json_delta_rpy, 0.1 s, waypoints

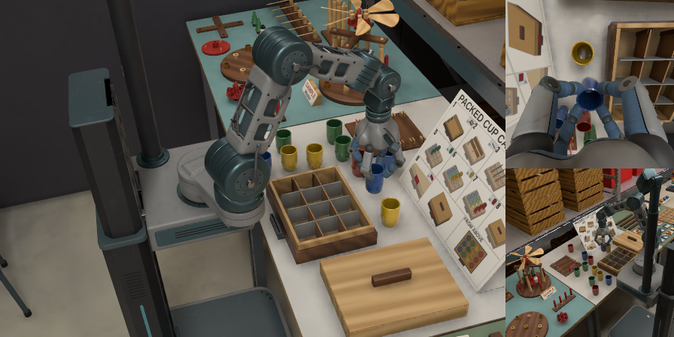R 481 -62 130, 0 0 -100, -71 70 0, 41, tips 0 -30 157, 30 0 157, 0 30 158, -30 0 157. Base. Camera -40 -1197 1142, 14 77 -63, 97 -24 -7

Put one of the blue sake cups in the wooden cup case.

{"arm": {"position": {"x": -59.6, "y": 24.0, "z": 32.4}, "rotation": {"roll": -0.2, "pitch": 0.3, "yaw": -0.3}, "grip": 0.16, "thumb": {"thumb_x": 0.0, "thumb_y": 8.7, "thumb_z": -3.4}, "index": {"index_x": -12.0, "index_y": 0.0, "index_z": -4.9}, "middle": {"middle_x": 0.0, "middle_y": -15.3, "middle_z": -6.4}, "ring": {"ring_x": 13.7, "ring_y": 0.0, "ring_z": -5.3}}, "base": {"forward": 0.3, "left": 0.0, "turn_left": 0.0}}
